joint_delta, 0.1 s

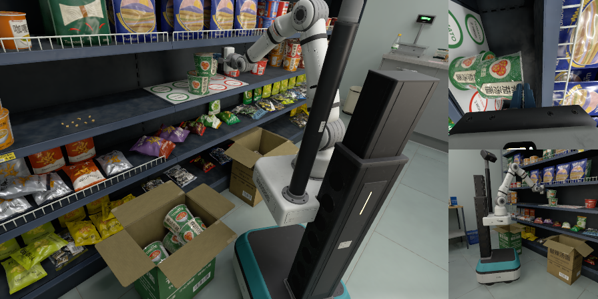R joints -21 21 112 -7 -40 -85, 705 264 1059, 90 43 -6, 5 3 100, 3. Torso joints 366. Base. Camera -624 585 1330, 81 -25 -52, -25 -96 8

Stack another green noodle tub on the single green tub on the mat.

R459537443652514389497
